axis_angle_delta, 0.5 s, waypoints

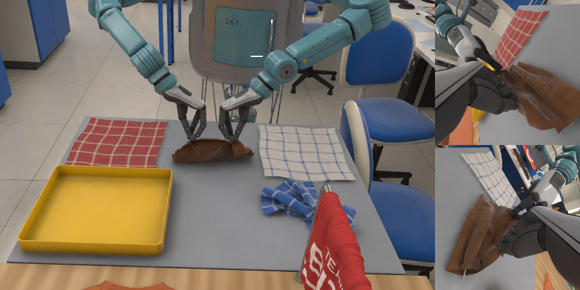R 550 -98 99, 26 8 -96, -7 100 7, 0, tips 11 43 124, 20 43 123, 4 51 126. L 539 11 100, 27 1 -96, -12 99 -3, 0, tips 14 -39 125, 22 -50 125, 4 -49 125. Base. Camera 1446 62 685, -82 -8 -56, -13 99 5

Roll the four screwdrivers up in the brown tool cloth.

right position: -1.2 -0.2 1.2; rotation: 0.17 -0.99 0.03 1.4; thumb: 0.6 2.1 -0.9; index: -0.1 -0.7 -0.4; middle: 0.1 -0.8 -0.4
left position: -1.3 -0.2 1.2; rotation: 0.19 -0.95 -0.24 1.2; thumb: 0.3 -2.0 -0.8; index: -0.3 1.3 -0.6; middle: 0.1 0.4 -0.2
base: 0.0 0.1 0.0
